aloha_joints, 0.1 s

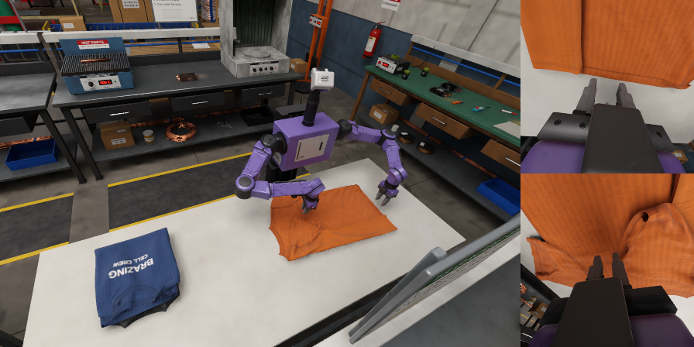R joints 76 52 94 128 -58 -110 34, 352 -134 885, -13 3 -99, 96 -23 -14, 20. L joints 65 69 111 112 46 111 89, 464 310 894, -1 0 -100, -100 10 0, 39. Torso joints 729. Base. Camera 997 -778 1909, -65 35 -67, 42 91 7
[1.140, 1.209, 1.939, 1.951, 0.794, 1.940, 1.557, 0.41, 1.323, 0.910, 1.649, 2.231, -1.009, -1.912, 0.595, 0.21, 0.729, 0.000, 0.000, 0.000]

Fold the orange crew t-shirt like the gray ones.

[1.137, 1.225, 1.945, 1.975, 0.798, 1.937, 1.566, 0.41, 1.326, 0.917, 1.648, 2.251, -1.011, -1.912, 0.608, 0.21, 0.729, -0.020, 0.000, 0.000]
